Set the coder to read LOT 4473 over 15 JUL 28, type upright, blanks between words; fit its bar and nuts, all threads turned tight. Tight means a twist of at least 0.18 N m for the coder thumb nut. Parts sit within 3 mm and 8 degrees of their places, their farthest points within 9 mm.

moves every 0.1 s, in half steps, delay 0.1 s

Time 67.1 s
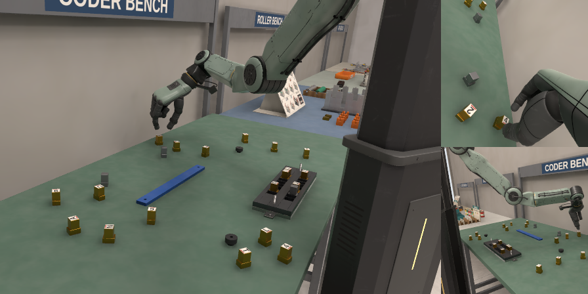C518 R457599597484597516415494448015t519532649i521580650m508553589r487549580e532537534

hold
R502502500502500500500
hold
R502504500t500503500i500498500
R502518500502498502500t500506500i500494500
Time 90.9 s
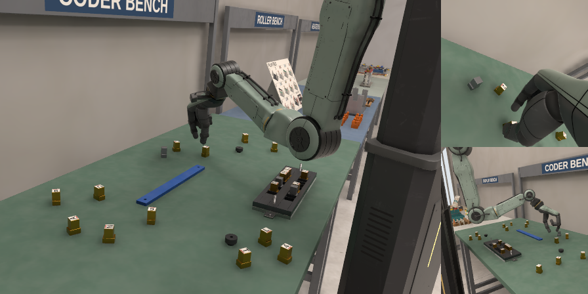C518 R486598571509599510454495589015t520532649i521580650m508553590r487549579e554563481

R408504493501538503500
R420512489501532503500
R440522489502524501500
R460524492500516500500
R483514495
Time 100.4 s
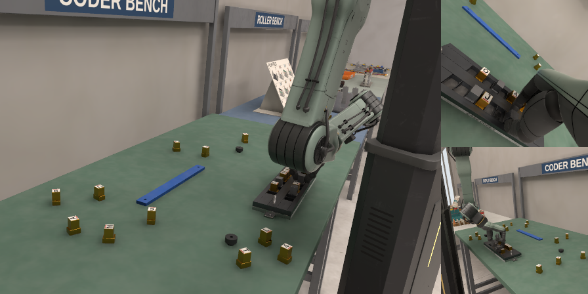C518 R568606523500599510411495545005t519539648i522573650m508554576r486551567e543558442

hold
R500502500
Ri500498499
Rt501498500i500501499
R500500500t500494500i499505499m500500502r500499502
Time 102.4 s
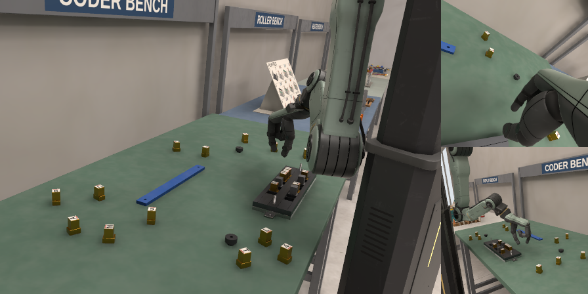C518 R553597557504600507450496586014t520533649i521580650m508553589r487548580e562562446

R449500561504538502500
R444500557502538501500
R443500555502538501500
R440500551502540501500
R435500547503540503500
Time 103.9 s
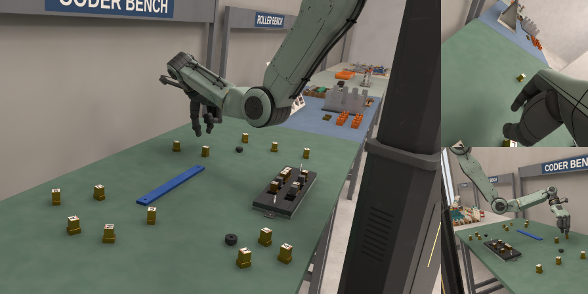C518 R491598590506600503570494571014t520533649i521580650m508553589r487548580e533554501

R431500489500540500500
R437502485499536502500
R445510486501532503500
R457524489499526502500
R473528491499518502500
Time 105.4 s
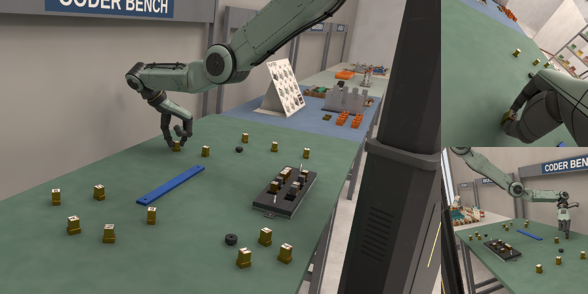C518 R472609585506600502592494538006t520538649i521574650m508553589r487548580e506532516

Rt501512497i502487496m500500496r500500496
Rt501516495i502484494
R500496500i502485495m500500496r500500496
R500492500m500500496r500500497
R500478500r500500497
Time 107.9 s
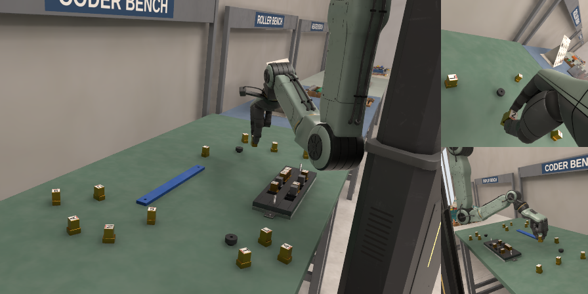C518 R538595572499600505489495599004t520539648i522571650m508554576r486551567e567564461

R555500455501462498500i502488496
R551502454500462500500t501512496
R550502451498462499500t501511497i501489497
R549500449498460499500
R546500445498460499500
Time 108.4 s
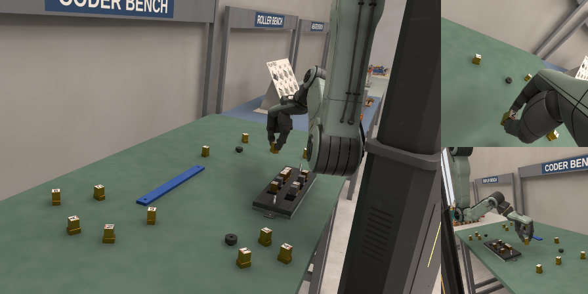C518 R553594559497600506454494589004t520540648i521572650m508554576r486551567e563563449

R546500441498458499500t502510498i502490497
R545500432498456499500t501509498i501492497
R543500427498454499500t501508498i501493498
R538502427498454499500t501506498i501494498
R532504431496458498500r500500501
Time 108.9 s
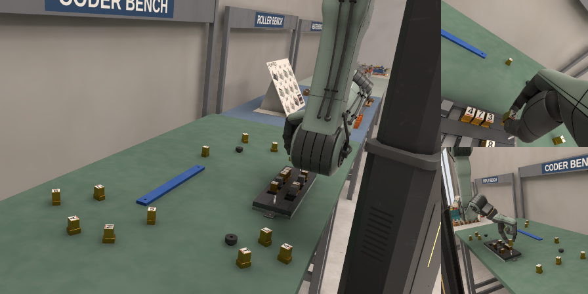C518 R565594541495600506422492563004t520539648i521572650m508554576r486551567e555562450

R524510441494466498500i501494498m500500501
R515516457494474498500t501508498i501493498
R508514475496486498500t501511497i501491497
Rt501512497i501489497
Rm500500499
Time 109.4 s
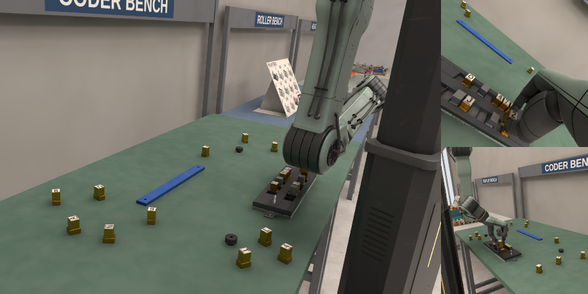C518 R570597529494600504410493543004t520540648i521572650m508554577r486551568e552562452

hold
R502502501t502509498i502490497r500500499
R501514503494500500500t501508498i501492497
R500526504492500499500t501507498i501493498
R500528504t501506498i501495498
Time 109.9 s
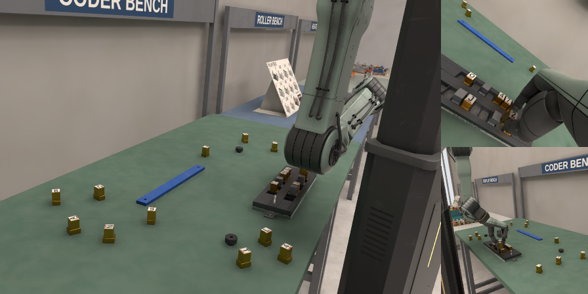C518 R570599529495600500410495543004t520539649i521572650m508554576r486551567e553562453

R502526501498502499500i501494498m500500501r500500501
R501522498t501507498
R498518499t501506499
R500514500t500502500i500498500m500500499r500500499
R500512500t500499500i500501500r500500499
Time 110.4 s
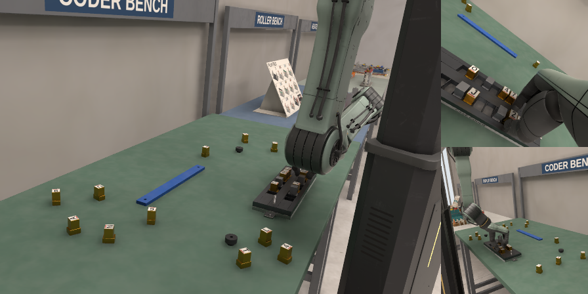C518 R570606529495600499410496544004t520539648i521572650m508554576r486551568e553562452

R500508500
hold
Ri500499500
hold
Rt500498500i500501500
Rt500494500i499505499m500500502r500499501
R500500500t500492500i499507499m500497505r500498506
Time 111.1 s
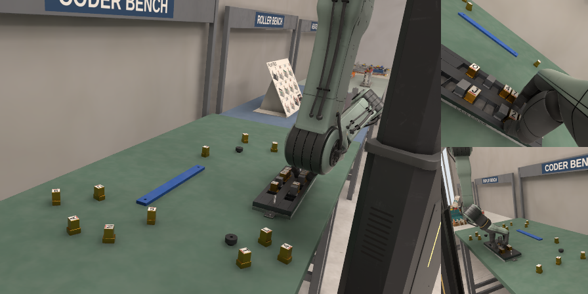C518 R570607529495600499410496544006t520539648i521574650m508554575r486551567e553562452

R500498500t499491501i499505500m500499508
R500496500m500500505r500499507
R500490500t500500501i500500501m500500503r500499507
R502480501t500502500m500500503
R504456506500502500500t500503500i500499500r500500504
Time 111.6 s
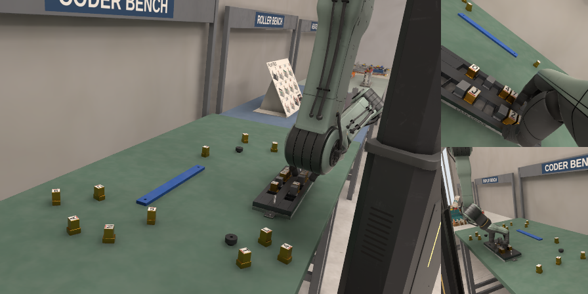C518 R570606529495600499410496544018t519530649i520581650m508552583r487549576e553562452

R510436519502506501500m500500503
R532448550502520501500m500500503r500500501
R553472582500532500500
R566488598499538502500m500500503
R573494603502542501500m500501502
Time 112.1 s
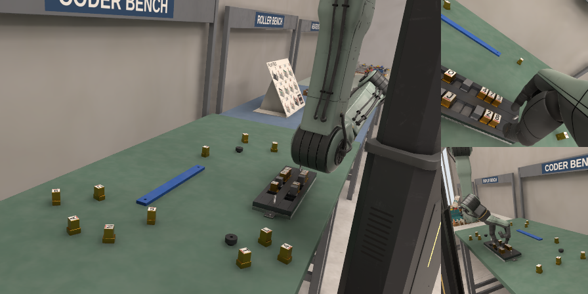C518 R577594540495600501417496556014t519532649i520580650m508552587r487548580e559564461

R578496601503544499500m500501502
R580496595503542499500
R583498592503542497500
R587498594503542497500
R590498591503540497500
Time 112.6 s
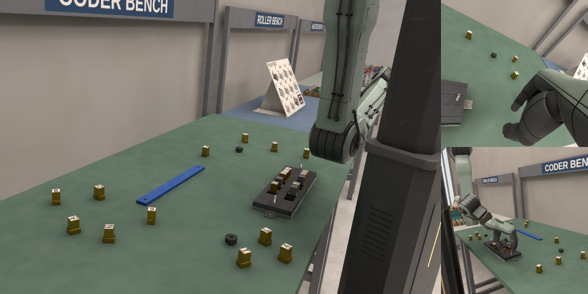C518 R598593567495600503446495584015t519532649i520580650m508553589r487548580e572564478

R593498585503540497500
R589498577503540497500
R585496571503536497500
R577498559503530497500
R563498547503526497500
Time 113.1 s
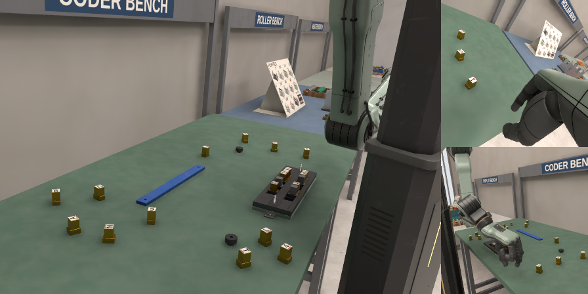C518 R623592590497600505479495598015t519532649i520580650m508553590r487548580e585560494

R537500526502516496500
hold
hold
hold
hold
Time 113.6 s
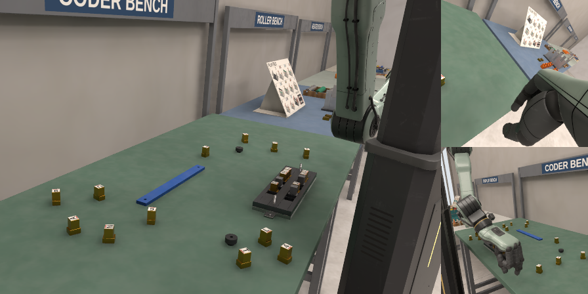C518 R632592597499600506491494599015t519532649i520580650m508553590r487548580e588557498

hold
B500500502
R500500500 B500500508
B500500517
B500500527
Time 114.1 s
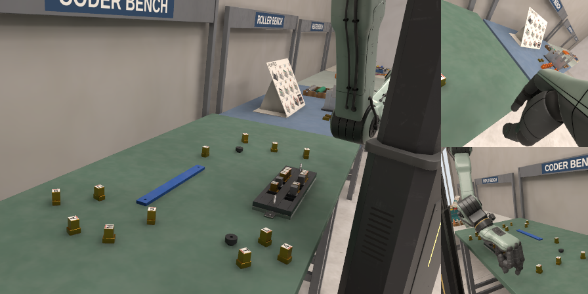C518 R630592597500600506490494599015t519532649i520580650m508553590r487548580e588558498

R497500501 B500500535
B500500542
B500500548
B500500554
R498498499 B500500558
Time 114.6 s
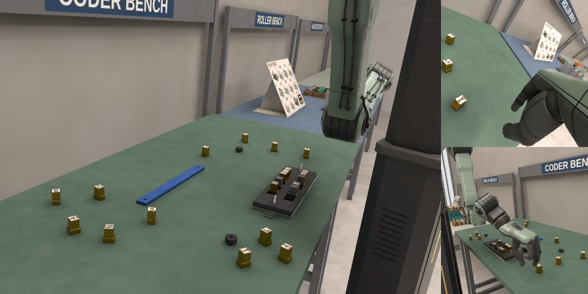C518 R610592603499600506476494597015t519532649i520580650m508553590r487548580e581558499

B500500561
B500500563
B500500565
R500500500 B500500565
B500500562
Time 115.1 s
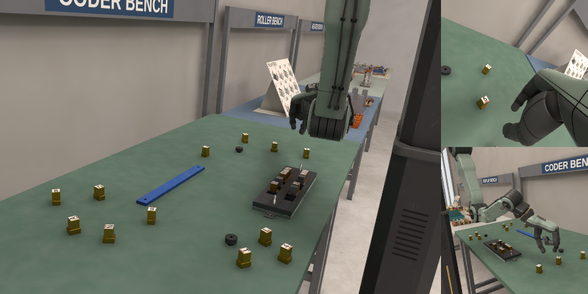C518 R573592606497600506454494589015t519532649i520580650m508553590r487548580e571558498

B500500559
B500500555
B500500550
B500500544
B500500537
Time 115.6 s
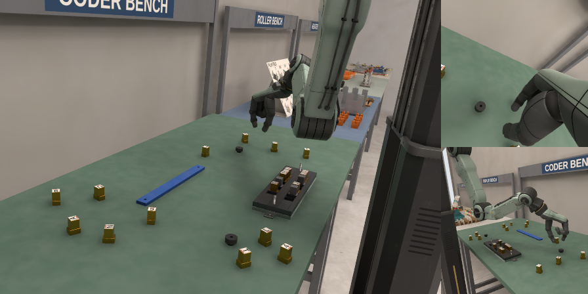C518 R540592601496600505435494576015t519532649i520580650m508553590r487548580e561558495

B500500529
R503500501 B500500520
B500500511
R503500501 B499500504
B497500504
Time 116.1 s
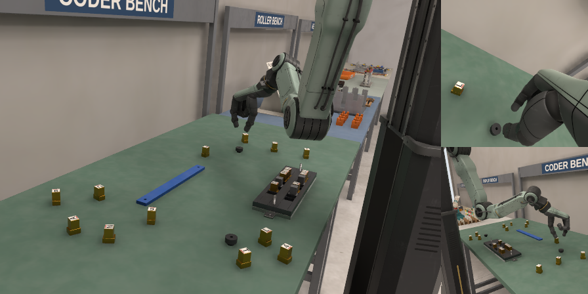C518 R526592596496600505428494569015t519532649i520580650m508553590r487548580e557558493

B494500508
B490500514
B486500519
B483500524
B479499529
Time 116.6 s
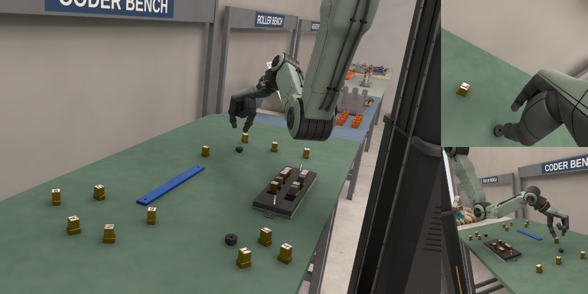C518 R524592594496600504425494566015t519532649i520580650m508553590r487548580e560557492

R499500498 B475499533
B472499536
B470499540
B467499546
B464498550
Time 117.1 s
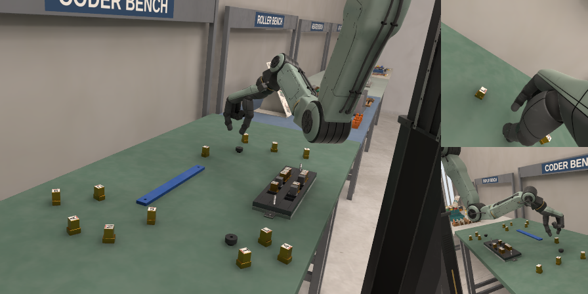C518 R520592584495600504416494554015t519532649i520580650m508553590r487548580e572558488

B461498553
R500498500 B459498554
B457498558
R500500500 B455497562
B453497564
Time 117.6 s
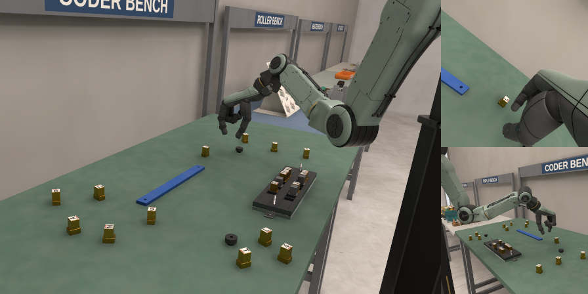C518 R516592570494600503408494538015t519532649i520580650m508553590r487548580e584558486

B452497564
B451497565
B450497567
B449497568
B449496569
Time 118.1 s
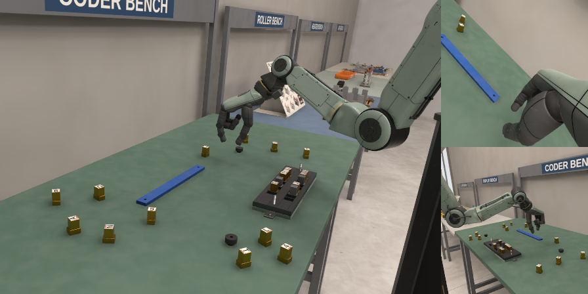C518 R516592551494600501401494513015t519532649i520580650m508553590r487548580e603558488

B449496570
B449496567
B449497566
B450497565
B452497565
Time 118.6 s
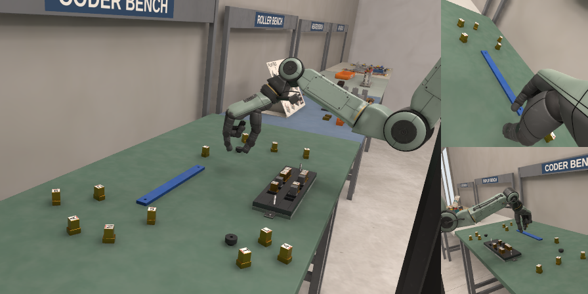C518 R521592532494600500401494486015t519532649i520580650m508553590r487548580e622558494

B453497564
B455497562
B456497559
B458497555
B461497552
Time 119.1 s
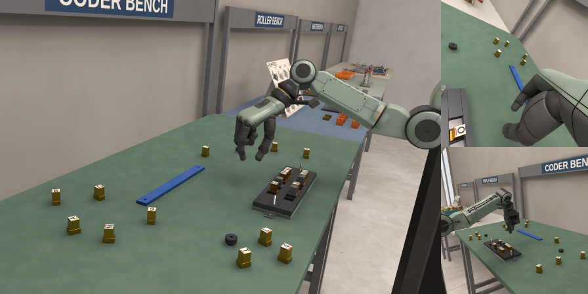C518 R531592515494600498408494460015t519532649i520580650m508553590r487548580e639558506

B464497549
B466498544
B468498540
R499500501 B471498537
B475498532
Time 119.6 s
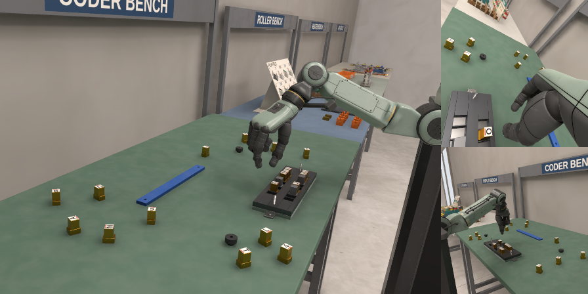C518 R539592506495600497417494445015t519532649i520580650m508553590r487548580e647558514

B479498526
B482499522
B485499518
R499500503 B489499514
B492499510
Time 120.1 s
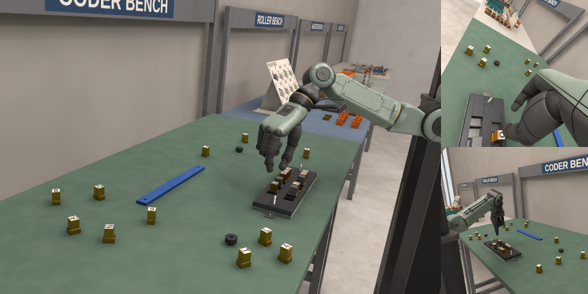C518 R545592501495600496423494436015t519532649i520580650m508553590r487548580e651558522

B496499506
B499499500
B501499494
B501499485
B500499476
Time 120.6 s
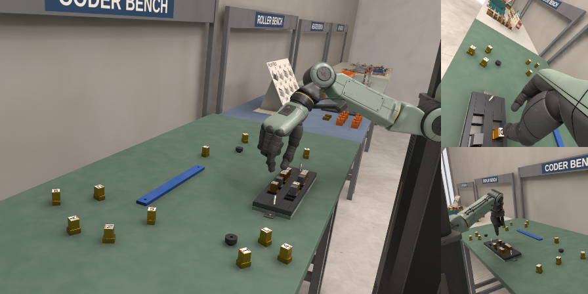C518 R546592503495600496423494436015t519532649i520580650m508553590r487548580e652557523

B500499467
R500500503 B500499458
R500500503 B500499452
B499499447
B499499442
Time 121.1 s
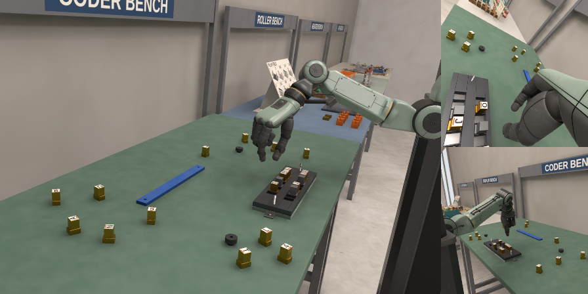C518 R542592524495600497415494447015t519532649i520580650m508553590r487548580e649557529

B500499438
B500499436
R500500500 B499499436
B499499436
B499499437
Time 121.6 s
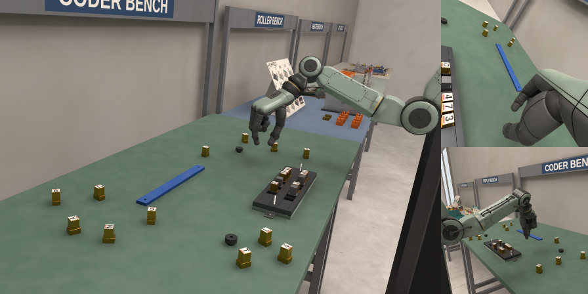C518 R542592560494600498405494469015t519532649i520580650m508553590r487548580e648557539

B499499441
B499499446
B499499451
B499499458
R501500498 B499499465
